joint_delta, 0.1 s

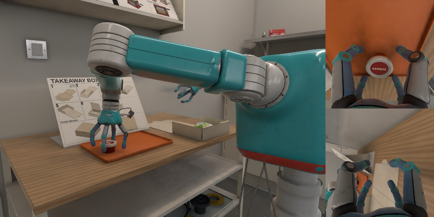R joints 86 46 -75 56 140 -41 144, 710 -137 147, 44 76 -49, -53 -22 -82, 60, tips 0 -37 123, 36 0 123, 0 36 123, -37 0 123. L joints 87 84 -92 99 -85 76 -99, 465 447 31, 0 10 -99, -66 -74 -8, 94, tips 0 54 123, 54 0 123, 0 -54 123, -54 0 123. Torso joints 331. Base. Camera -219 758 275, 76 -63 -16, -64 -77 0

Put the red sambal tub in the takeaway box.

R500500500500500500500501t500500500i500500500m500501501r500500500 L498499499499499498500477t500488500i488500500m500511500r512500500
